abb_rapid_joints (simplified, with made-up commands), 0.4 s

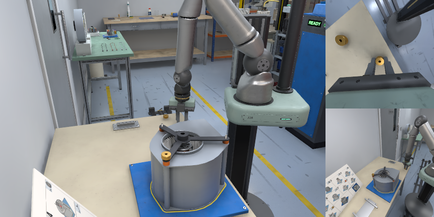R joints 78 34 -7 142 43 6 -122, 68 -305 15, 0 0 -100, 8 100 0, 23. Torso joints 569. Base. Camera 1136 -239 586, -90 -13 -42, -13 99 -2
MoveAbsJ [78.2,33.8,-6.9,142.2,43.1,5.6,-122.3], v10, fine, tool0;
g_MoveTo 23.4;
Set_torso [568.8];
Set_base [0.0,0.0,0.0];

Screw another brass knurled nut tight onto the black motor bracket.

MoveAbsJ [64.2,27.7,-17.3,142.0,35.6,13.8,-119.0], v150, fine, tool0;
g_MoveTo 0.0;
